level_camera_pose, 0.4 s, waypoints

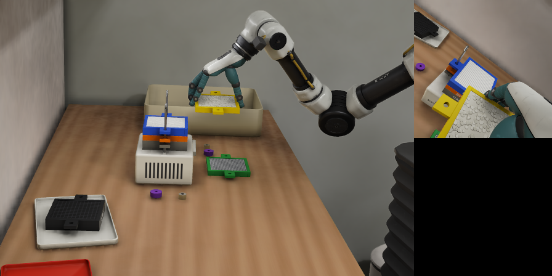R 45 438 1702, -1 100 -3, -100 -2 -5, 96, tips 14 -16 121, 21 109 123, 4 106 125, -12 106 121, -28 103 103. Base. Camera 623, 1 30 95, 100 -5 0
R511610675499600497400498495096t500500500i500500500m500500500r500500500l500500500 B500500500

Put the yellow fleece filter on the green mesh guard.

R519633678499600497400499495094t500536505i499481505m500494501r500494501 B499500500
